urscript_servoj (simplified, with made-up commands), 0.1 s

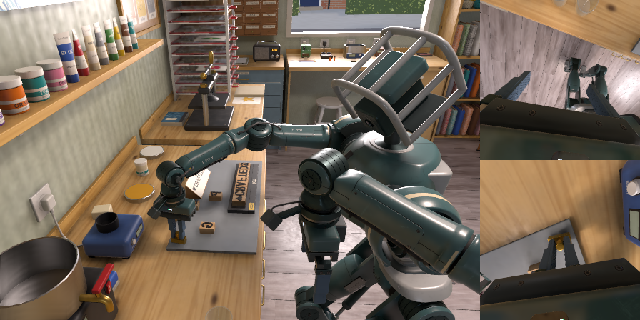R joints 99 -1 -112 42 -68 82 144, 601 -26 44, 1 0 -100, 97 -25 1, 16. L joints 4 114 30 125 -50 101 -135, 276 312 242, 0 0 -100, 0 -100 0, 110. Torso joints 331. Base. Camera 398 768 721, 1 -88 -48, -100 0 -2
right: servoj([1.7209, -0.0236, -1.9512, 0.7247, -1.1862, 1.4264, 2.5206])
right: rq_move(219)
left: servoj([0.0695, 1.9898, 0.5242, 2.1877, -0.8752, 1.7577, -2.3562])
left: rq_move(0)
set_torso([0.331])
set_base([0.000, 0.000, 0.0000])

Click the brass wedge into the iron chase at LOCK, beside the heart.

right: servoj([1.7227, -0.0262, -1.9507, 0.7192, -1.1851, 1.4322, 2.5144])
right: rq_move(255)
